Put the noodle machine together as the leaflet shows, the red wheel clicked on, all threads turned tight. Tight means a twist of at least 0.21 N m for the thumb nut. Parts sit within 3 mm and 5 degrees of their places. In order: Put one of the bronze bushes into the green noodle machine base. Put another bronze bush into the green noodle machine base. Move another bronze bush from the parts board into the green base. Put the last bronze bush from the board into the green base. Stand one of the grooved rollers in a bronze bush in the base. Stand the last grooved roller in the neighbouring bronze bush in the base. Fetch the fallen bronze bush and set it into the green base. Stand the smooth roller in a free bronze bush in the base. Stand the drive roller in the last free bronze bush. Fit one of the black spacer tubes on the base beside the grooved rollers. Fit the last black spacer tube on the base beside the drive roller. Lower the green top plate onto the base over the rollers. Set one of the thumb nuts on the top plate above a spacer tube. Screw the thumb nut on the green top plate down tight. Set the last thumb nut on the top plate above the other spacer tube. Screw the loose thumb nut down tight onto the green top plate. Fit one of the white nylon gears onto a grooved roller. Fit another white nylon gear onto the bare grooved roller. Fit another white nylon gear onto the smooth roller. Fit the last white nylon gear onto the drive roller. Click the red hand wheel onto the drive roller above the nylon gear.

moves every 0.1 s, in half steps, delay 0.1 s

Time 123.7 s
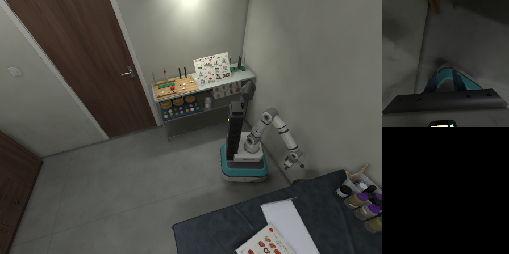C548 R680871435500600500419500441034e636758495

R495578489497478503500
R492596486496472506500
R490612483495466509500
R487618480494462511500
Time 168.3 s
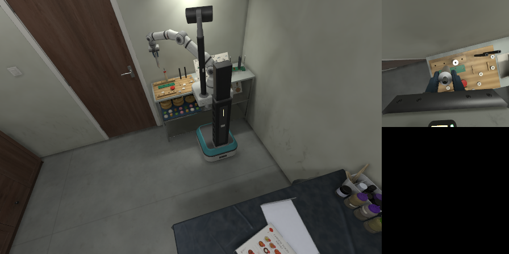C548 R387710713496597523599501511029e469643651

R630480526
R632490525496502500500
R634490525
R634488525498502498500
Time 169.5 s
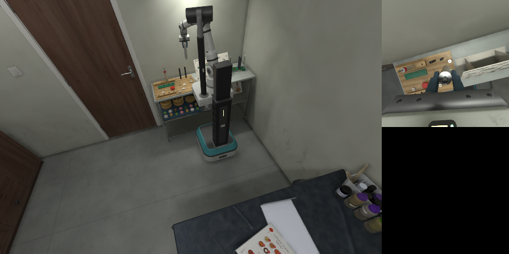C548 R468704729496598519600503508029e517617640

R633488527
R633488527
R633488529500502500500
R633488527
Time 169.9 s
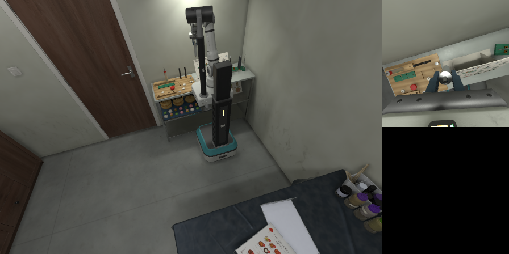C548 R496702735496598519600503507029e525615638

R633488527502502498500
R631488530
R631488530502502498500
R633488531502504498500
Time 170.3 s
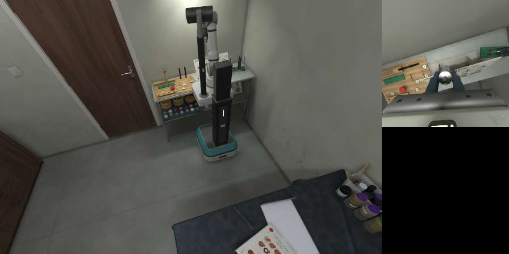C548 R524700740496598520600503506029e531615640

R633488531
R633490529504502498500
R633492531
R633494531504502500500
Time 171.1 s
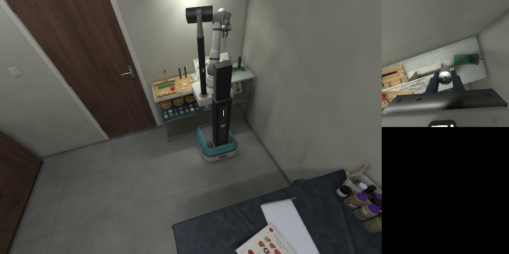C548 R580698753498597524600501503029e548622655

R615560527502502500500
R598586524504502500500
R580602520
R553616514
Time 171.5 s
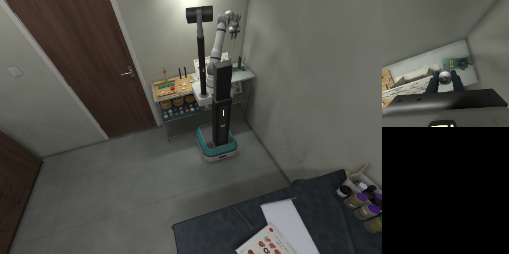C548 R603712758498597526600501502029e560631665

R529628510
R508634503
R500634500
R498624500
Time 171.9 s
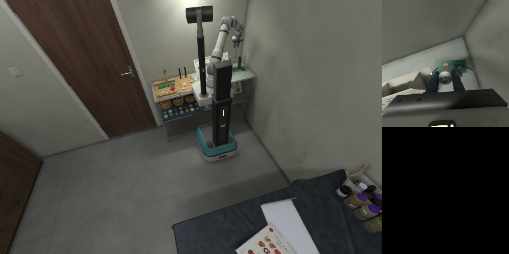C548 R609739759499596526600501502029e567640673

R498610502
R496582500
R498556498
R498526498
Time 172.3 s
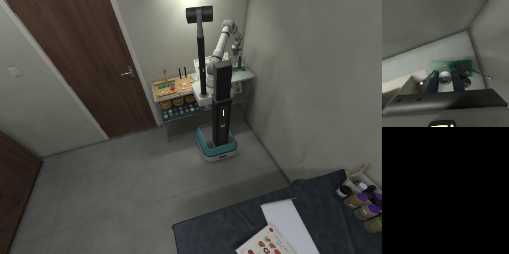C548 R609761759499597526600501502029e571648680

hold
R500498500
hold
R500498500
hold
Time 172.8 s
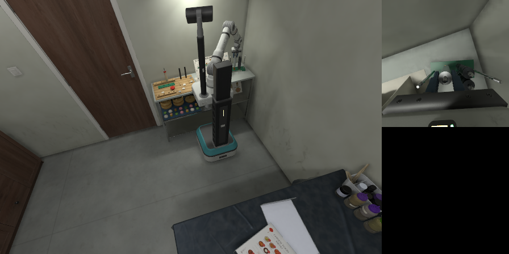C548 R608763759499597526600501501029e571649680

hold
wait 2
R496498500
R494500500502500498500
R496504500
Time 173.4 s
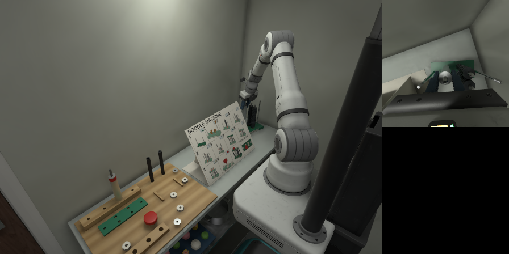C531 R578659565487596523587500550029e584544478

R500506500
R502508501
R500508500
R500508500
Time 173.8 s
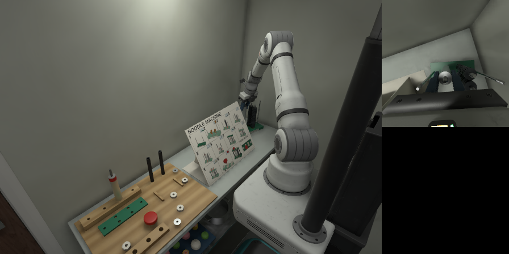C531 R578661565487596523587500550029e584545479

R500508500
R500508500
R500508500
R501508498
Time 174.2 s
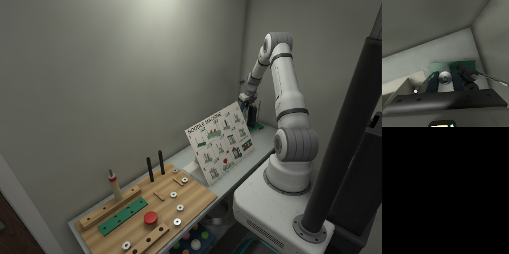C531 R578663565487596523587500550029e583546480

R501506498
R500506500
R500506500
hold
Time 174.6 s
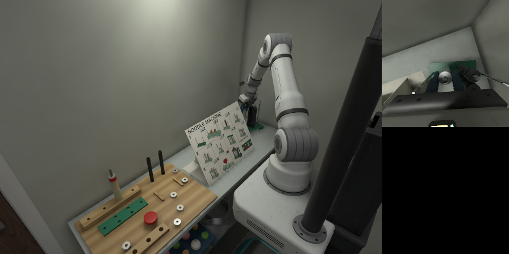C531 R578665565487596523587500550029e584547481

hold
R500498500
hold
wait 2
R500500500500500500510
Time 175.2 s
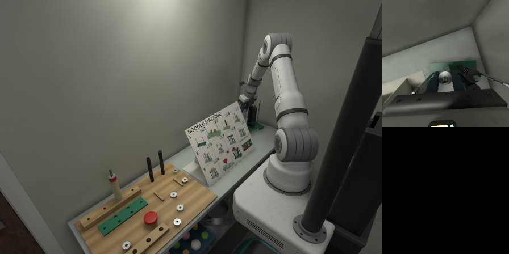C531 R578665565487596523587500550029e584547481

R500500500500500500509
hold
hold
R501490498
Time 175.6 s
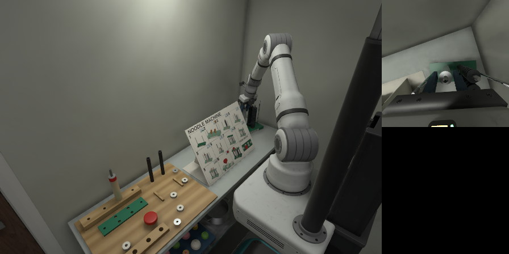C531 R578665565487596523587500550038e583547481

R501468498
R501438498
R499408497
R493392492
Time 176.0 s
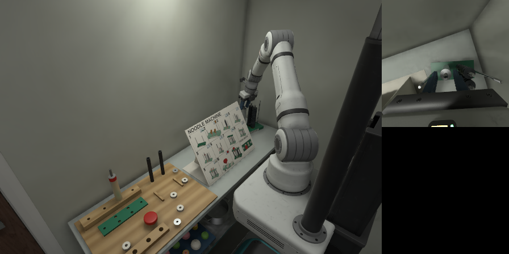C531 R578653565487596523587500550038e583541476

R476396480497500501500
R457406463496500500500
R436418447496500500500
R421430431495500502500
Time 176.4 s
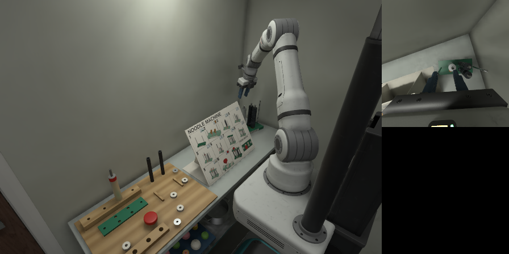C531 R570633558487597521587501550038e580530464

R410444422493500501500
R407460420493500501504
R402478416493498501500
R399494413493498501500
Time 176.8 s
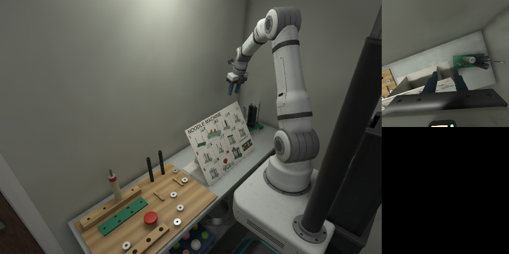C531 R547623539486598517587504550042e573521450

R399502413491500500500
R399508413491500500500
R401510413493498501500
R399510413493498501500
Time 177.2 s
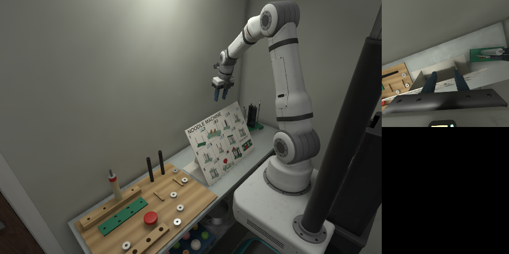C531 R526625521486598511586507550042e566518441

R399510413493500501500
R398510414491500500500
R400508415492500499500
R401510413492500499500
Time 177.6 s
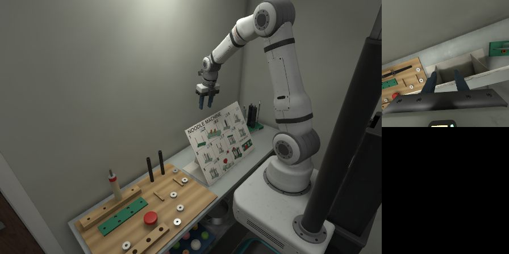C531 R507627505487599507586508550042e558517435

R399510413494498499500
R398510414494498499500
R400510415495500498500
R400510415495500498500
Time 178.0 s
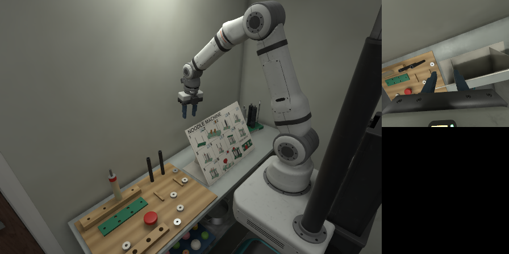C531 R484629484489599502587508549042e549518431

R398508414495500498500
R398508414496500498500
R399510417497500497500
R400510415497500497500
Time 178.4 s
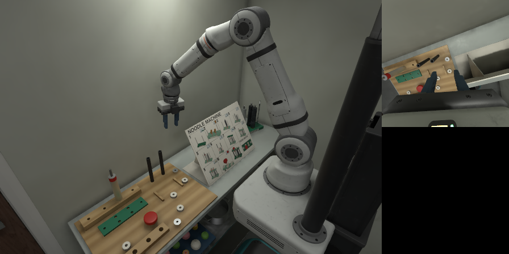C531 R462631466492600500587507549042e538522427

R399510417497500497500
R400508415497500497500
R400508415497500497500
R398510414499500497500
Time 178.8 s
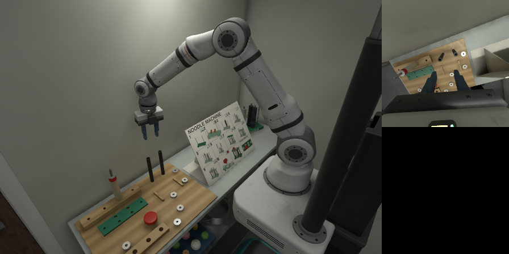C531 R444633450495600499587505549042e524529422

R398510414500500496500
R399510417
R403508419501498498500
R413512425501500498500
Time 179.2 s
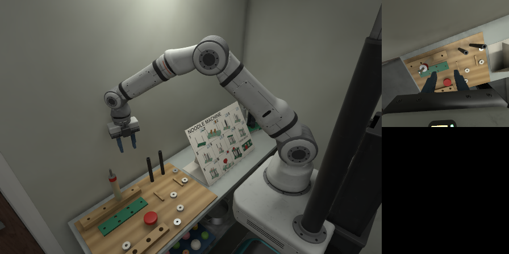C531 R423635432498600499587502549042e509541416

R427524438501500498500
R445540456501500498500
R468558474
R484566486
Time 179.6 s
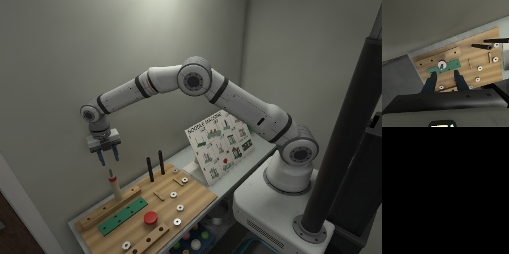C531 R410645422500600500587500549042e498553411

R494560495
R498544499
R500522500
hold
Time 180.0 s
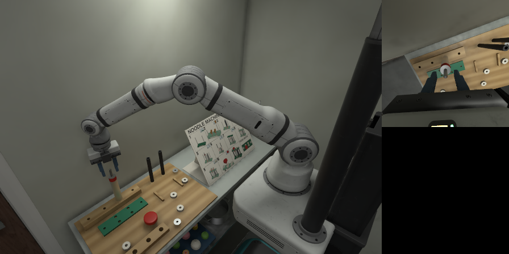C531 R410653421500600500587500549042e495557411

hold
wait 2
R501518503
R501538503
R499548502
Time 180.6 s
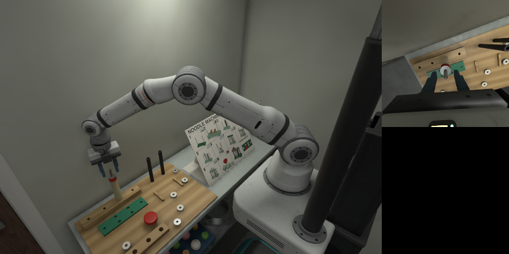C531 R410655421500600500587500549042e495559411

R498544499
R500530500
R500518500
hold
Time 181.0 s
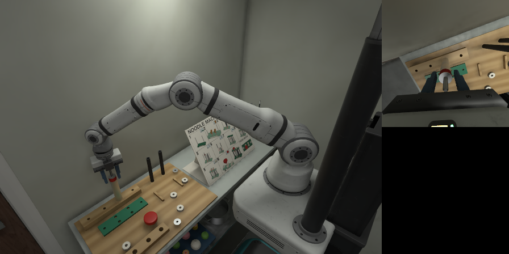C531 R410663422500600500587500549042e493562412

hold
R500500500500500500460
R502500501500500500460
R502500501500500500460
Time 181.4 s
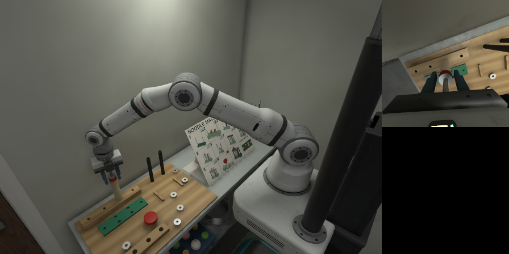C531 R410664422500600500587500549040e493562412

R500498500500500500464
hold
hold
R501496498
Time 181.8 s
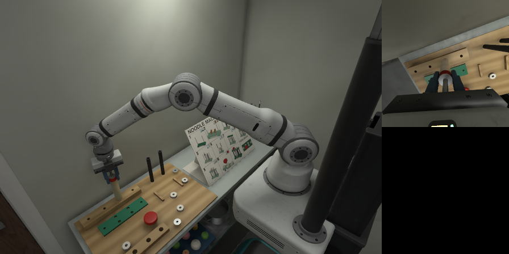C531 R410664422500600500587500549029e493563412

R501486498
R500472500
R500464500
R502464501
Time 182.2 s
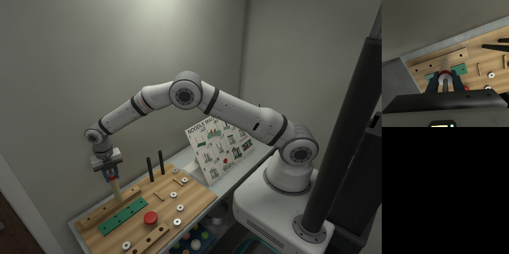C531 R410659422500600500587500549029e494560412

R500466500
R500468500
R500478500
hold
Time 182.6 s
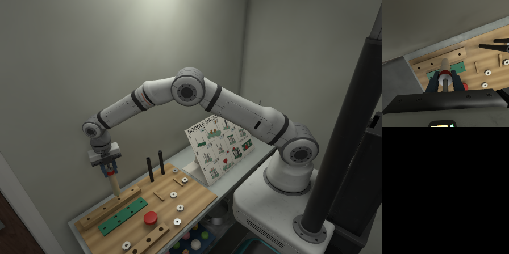C531 R410654422500600500587500549029e495558411

hold
hold
R514478508
R528454520
R548428535
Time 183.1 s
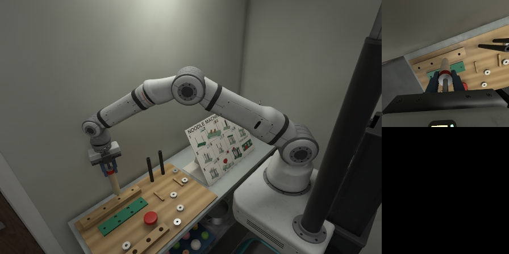C531 R411651423500600500587500549029e498554412

R563416546
R570408554
R575406558
R580408560
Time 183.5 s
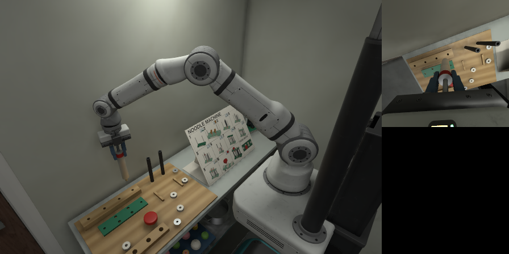C531 R426632434499600500587501549029e511538416

R586414563
R592428568
R596440574
R598446575
